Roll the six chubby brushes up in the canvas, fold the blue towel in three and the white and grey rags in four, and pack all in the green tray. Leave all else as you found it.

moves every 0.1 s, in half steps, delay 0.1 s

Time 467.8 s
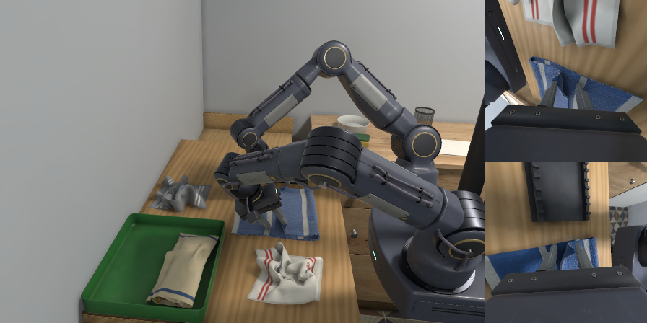C527 R533664548549584522587452488036e563567554 L525664495550583526413548512036e540579426

R462476506489504530500 L461476502490504532500
R462476506492504531500 L463476502492504531500
R468480505493504527500 L468480503493504527500
R474482503492504523500 L473482501492504523500
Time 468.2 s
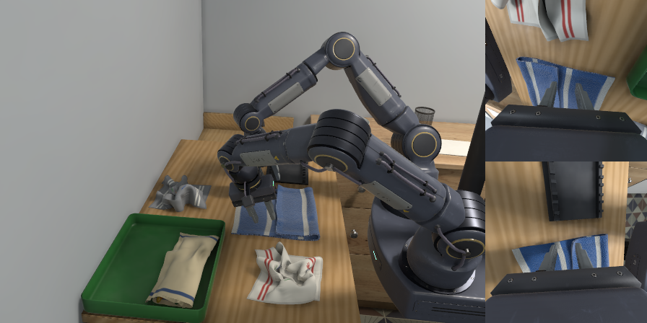C527 R523659549529595515595473487036e571561558 L516659496529594519405527513036e545571430

R482488503494504516500 L480488501494502516500
R488490501497502511500 L488490501497502511500
L495496497
hold
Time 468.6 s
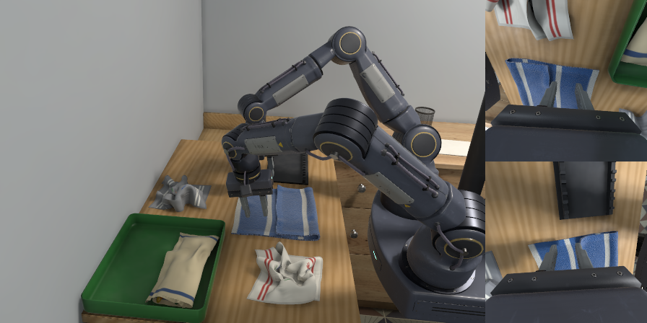C527 R520657550519598511598483486036e574559560 L512657496519597515403517514036e546568432

hold
hold
R498502501499498502500 L500502500499500502497
R492506500497498505500 L494506500497500505497
R480512501494496508500 L485512500492498508500
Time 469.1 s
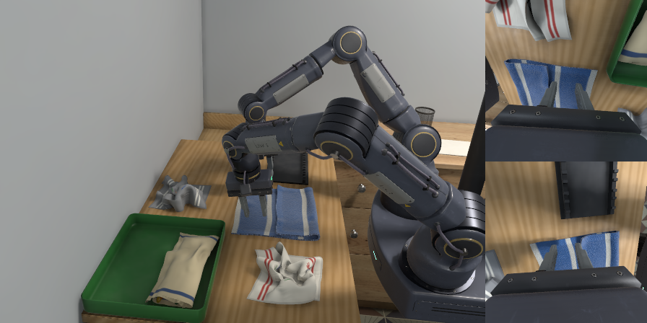C527 R519657550518598511598483486036e574559560 L511657496519597514402517514036e546568432

R469518502491492513500 L477518500489496513500
R461524502490490517500 L473524499486496518500
R457526501488490518500 L468528498484496519500
R461528500488490518500 L472528497486498516500
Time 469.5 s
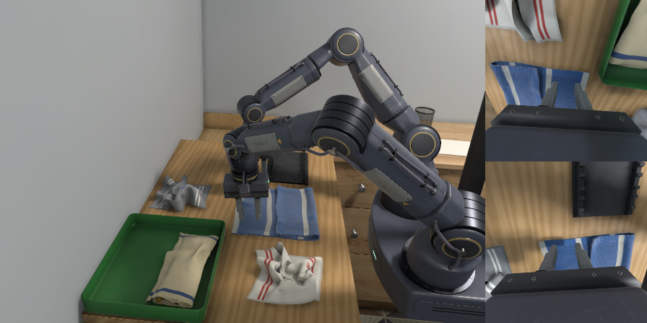C527 R513661550510599506599491492036e572561562 L507661496510599508401509511033e546569436

R469526502489492513500 L477524498489498513500
R484518500494496508500 L487518499494498510500
R492512500 L496514499
R498512499 L500512500
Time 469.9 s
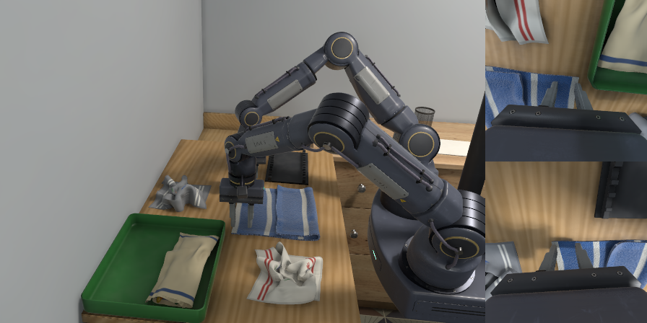C527 R506667551500600499600500498036e570565566 L502667496500600500400500509033e545570442

R499512498 L501512498
R500510500 L502510499
R502508499 L502508499
R502506499501500502497 L502506499
